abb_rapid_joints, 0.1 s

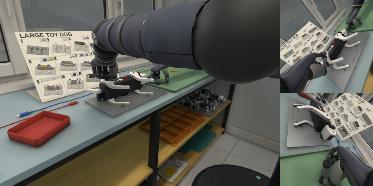R joints 60 61 -82 117 41 -53 49, 498 -211 721, 0 0 -100, 94 33 0, 21, tips 17 22 106, 17 72 107, 6 45 64, -10 42 57, -22 41 52. L joints 77 49 -82 91 96 -45 -21, 600 157 819, 8 -11 -99, -56 82 -14, 0, tips 33 -78 94, 29 -110 121, 6 -40 64, -10 -38 59, -22 -37 55. Torso joints 564. Base. Camera 337 670 1024, 27 -89 -37, -96 -29 2
T_ROB_R: MoveAbsJ [59.7,61.1,-82.3,117.1,41.1,-52.5,49.1], vmax, fine, tool0;
T_ROB_R: g_MoveTo 21.4;
T_ROB_R: Set_thumb [17.5,21.9,106.5];
T_ROB_R: Set_index [16.6,72.0,107.4];
T_ROB_R: Set_middle [6.4,44.6,63.9];
T_ROB_R: Set_ring [-10.4,42.4,56.7];
T_ROB_R: Set_little [-22.1,41.3,51.6];
T_ROB_L: MoveAbsJ [76.5,49.5,-82.2,91.4,95.6,-44.6,-20.6], vmax, fine, tool0;
T_ROB_L: g_MoveTo 0.0;
T_ROB_L: Set_thumb [32.6,-78.3,94.0];
T_ROB_L: Set_index [29.1,-109.6,121.3];
T_ROB_L: Set_middle [5.7,-40.0,64.0];
T_ROB_L: Set_ring [-10.0,-37.9,58.7];
T_ROB_L: Set_little [-22.0,-37.3,54.6];
Set_torso [564.2];
Set_base [0.0,0.0,0.0];

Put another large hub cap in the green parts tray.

T_ROB_R: MoveAbsJ [59.8,61.1,-82.3,117.2,41.2,-52.6,49.1], vmax, fine, tool0;
T_ROB_R: g_MoveTo 21.1;
T_ROB_R: Set_thumb [17.0,21.9,106.5];
T_ROB_R: Set_index [16.8,71.9,107.6];
T_ROB_R: Set_middle [6.4,44.0,70.0];
T_ROB_R: Set_ring [-10.4,41.9,60.7];
T_ROB_R: Set_little [-21.6,39.9,56.2];
T_ROB_L: Set_thumb [33.1,-78.5,94.6];
T_ROB_L: Set_index [29.2,-109.7,121.3];
T_ROB_L: Set_middle [5.7,-40.1,63.9];
T_ROB_L: Set_ring [-10.0,-37.9,58.6];
T_ROB_L: Set_little [-21.6,-37.9,54.8];
